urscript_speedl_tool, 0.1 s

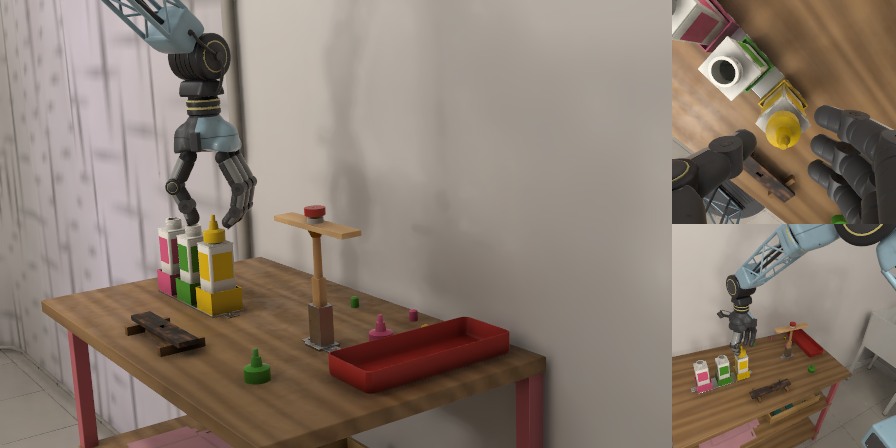R -239 331 1720, 1 100 0, 98 -1 -20, 52, tips 0 -39 176, 30 37 178, 0 36 178, -30 37 178. Camera 516, -1 21 98, 100 5 0

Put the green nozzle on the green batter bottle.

speedl(in_tool([0.000, 0.000, 0.000, 0.00, 0.00, 0.00]), a=5)
rq_move(167)
set_thumb([0.000, 0.000, 0.000])
set_index([0.000, 0.000, 0.000])
set_middle([0.000, 0.000, 0.000])
set_ring([0.000, 0.000, 0.000])
